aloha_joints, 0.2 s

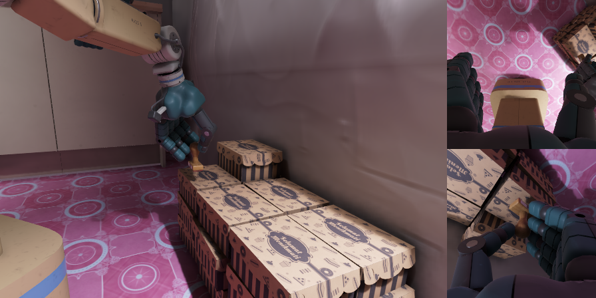R joints 9 16 86 8 -62 -82, 532 -365 349, 40 -10 -91, 8 99 -8, 22, tips 0 -25 179, 43 23 183, 14 23 183, -14 23 183, -43 23 183. L joints 63 -12 67 -2 -116 115, 624 -25 642, 0 0 -100, 0 -100 0, 156, tips 0 97 180, 43 -93 183, 14 -93 183, -14 -93 183, -43 -93 183. Torso joints 252. Camera -108 -687 513, 91 34 -24, 35 -94 2
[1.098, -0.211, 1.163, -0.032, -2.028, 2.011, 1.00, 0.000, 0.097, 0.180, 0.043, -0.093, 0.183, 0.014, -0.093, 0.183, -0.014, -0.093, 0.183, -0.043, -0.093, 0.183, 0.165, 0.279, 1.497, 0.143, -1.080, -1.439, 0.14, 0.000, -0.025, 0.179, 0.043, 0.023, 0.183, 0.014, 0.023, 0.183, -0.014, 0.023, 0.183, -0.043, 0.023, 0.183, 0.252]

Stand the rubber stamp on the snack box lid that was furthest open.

[1.097, -0.211, 1.164, -0.032, -2.029, 2.011, 1.00, 0.000, 0.097, 0.180, 0.043, -0.093, 0.183, 0.014, -0.093, 0.183, -0.014, -0.093, 0.183, -0.043, -0.093, 0.183, 0.094, 0.346, 1.540, 0.192, -1.051, -1.403, 0.04, 0.000, -0.018, 0.177, 0.043, 0.019, 0.182, 0.014, 0.019, 0.182, -0.014, 0.019, 0.182, -0.043, 0.019, 0.182, 0.252]
